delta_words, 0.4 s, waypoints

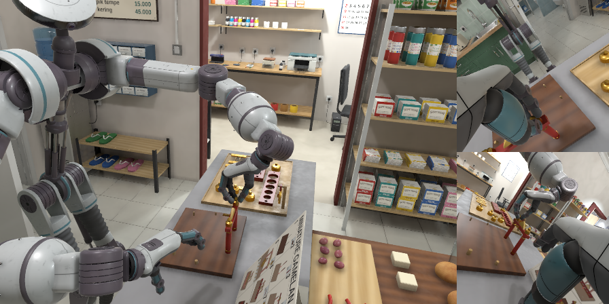R -108 626 670, 33 87 36, 58 -49 66, 119, tips 21 -14 152, 30 130 154, 6 130 154. L 50 606 973, -1 100 1, 96 1 -28, 4, tips 24 -46 152, 33 -68 153, 9 -73 154. Base. Camera 1620, 1 41 91, 100 -4 0

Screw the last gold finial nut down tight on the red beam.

R right 0t500500500i500500500m500500500 L left 1 up 2 away 1 ccw 18 open 4t500502500i500497500m500497500 B500500500
